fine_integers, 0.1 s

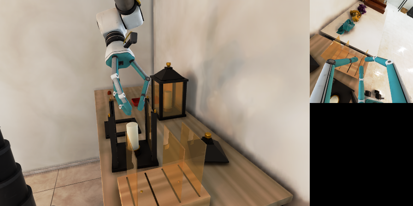R 438 -330 1065, -3 -67 -74, -98 16 -9, 26, tips 0 -19 199, 16 10 199, -17 10 199. Camera 295 -761 1250, 41 84 -35, 90 -44 -1
43817,-32996,106536,16241,-19704,7213,2555,0,-1916,19937,1636,961,19912,-1680,968,19940

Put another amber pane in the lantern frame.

41292,-36278,103713,16187,-18789,6861,2575,0,-1934,19928,1639,974,19907,-1654,947,19933
